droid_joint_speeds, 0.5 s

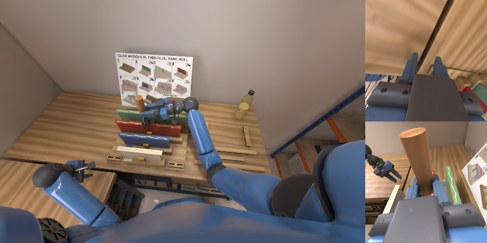R joints -15 18 104 67 -77 -53, 537 110 247, 16 97 -20, 99 -16 1, 30. L joints 44 -5 128 14 -107 52, 365 420 51, 34 0 -94, 94 0 34, 36. Torso joints 635. Base. Camera 101 -10 739, 58 -9 -81, -15 -99 0

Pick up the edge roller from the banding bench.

[0.02, -0.05, -0.02, 0.03, 0.01, -0.07, 1.00, 0.00, 0.01, -0.01, 0.00, 0.00, 0.00, 0.62, -0.001, 0.000, 0.000, 0.000]
